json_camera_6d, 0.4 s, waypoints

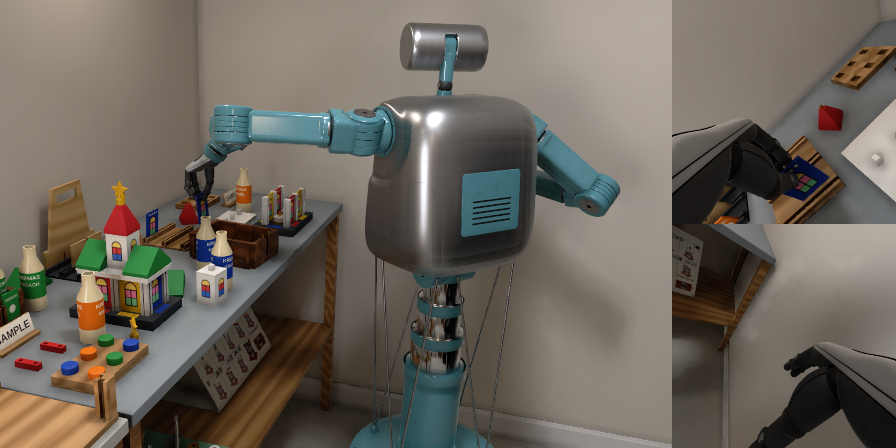R 468 19 2141, 0 97 23, -49 -20 85, 96, tips 15 -12 123, 21 106 124, 4 106 125. L -389 -79 1925, 0 95 31, 95 10 -29, 0, tips 15 -38 124, 22 -53 125, 4 -53 126. Base. Camera 664, 4 -95 -31
{"right": {"position": [0.468, 0.019, 2.141], "rotation": [-0.872, 0.117, -0.476, -0.490, -0.201, 0.848], "gripper": 0.096, "thumb": [0.015, -0.012, 0.123], "index": [0.021, 0.106, 0.124], "middle": [0.004, 0.106, 0.125]}, "left": {"position": [-0.389, -0.079, 1.925], "rotation": [0.311, -0.290, 0.905, 0.951, 0.100, -0.294], "gripper": 0.000, "thumb": [0.015, -0.038, 0.124], "index": [0.022, -0.053, 0.125], "middle": [0.004, -0.053, 0.126]}, "base": [0.000, 0.000, 0.000]}

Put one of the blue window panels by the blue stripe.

{"right": {"position": [0.468, 0.019, 2.141], "rotation": [-0.872, 0.117, -0.476, -0.490, -0.201, 0.848], "gripper": 0.096, "thumb": [0.015, -0.012, 0.123], "index": [0.021, 0.106, 0.124], "middle": [0.004, 0.106, 0.125]}, "left": {"position": [-0.341, -0.165, 1.939], "rotation": [0.618, -0.240, 0.748, 0.786, 0.201, -0.585], "gripper": 0.000, "thumb": [0.016, -0.049, 0.121], "index": [0.021, -0.046, 0.123], "middle": [0.004, -0.049, 0.124]}, "base": [0.000, 0.000, 0.000]}
